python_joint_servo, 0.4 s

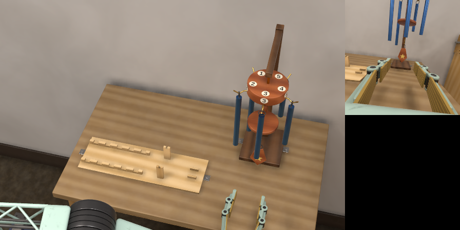R joints 77 86 53 98 79 -139, 593 -966 847, 100 0 -5, 0 -100 -1, 78. Torso joints 166. Camera -459 -1065 2414, 64 21 -74, 27 -96 -3
arm.servo_j([1.342, 1.504, 0.932, 1.717, 1.382, -2.430])
arm.gripper.move(0.078)
torso.move(0.166)

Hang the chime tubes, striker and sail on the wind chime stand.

finish()
